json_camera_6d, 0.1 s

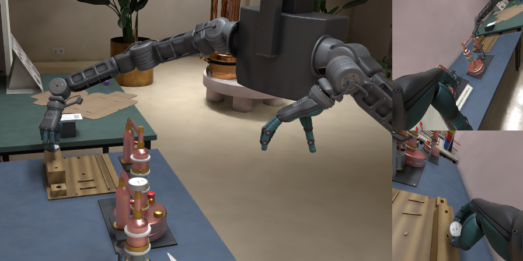R -539 60 1874, -5 94 34, -18 33 -93, 33, tips 15 23 124, 25 71 125, 6 71 125, -10 43 56. L 231 38 1239, -5 94 35, 99 10 -13, 96, tips 15 12 123, 21 -106 124, 4 -106 125, -13 -107 122. Base. Camera 851, 5 -94 -35
{"right": {"position": [-0.539, 0.060, 1.874], "rotation": [0.982, 0.111, -0.155, -0.183, 0.330, -0.926], "gripper": 0.033, "thumb": [0.015, 0.023, 0.124], "index": [0.025, 0.071, 0.125], "middle": [0.006, 0.071, 0.125], "ring": [-0.010, 0.043, 0.056]}, "left": {"position": [0.231, 0.038, 1.239], "rotation": [0.158, -0.338, 0.928, 0.986, 0.105, -0.129], "gripper": 0.096, "thumb": [0.015, 0.012, 0.123], "index": [0.021, -0.106, 0.124], "middle": [0.004, -0.106, 0.125], "ring": [-0.013, -0.107, 0.122]}, "base": [0.000, 0.000, 0.000]}

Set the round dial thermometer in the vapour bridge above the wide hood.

{"right": {"position": [-0.537, 0.059, 1.872], "rotation": [0.982, 0.111, -0.155, -0.183, 0.329, -0.926], "gripper": 0.018, "thumb": [0.020, 0.059, 0.110], "index": [0.022, 0.051, 0.119], "middle": [0.006, 0.053, 0.118], "ring": [-0.010, 0.043, 0.056]}, "left": {"position": [0.231, 0.038, 1.239], "rotation": [0.158, -0.338, 0.928, 0.986, 0.105, -0.129], "gripper": 0.096, "thumb": [0.015, 0.012, 0.123], "index": [0.021, -0.106, 0.124], "middle": [0.004, -0.106, 0.125], "ring": [-0.013, -0.107, 0.122]}, "base": [0.000, 0.000, 0.000]}
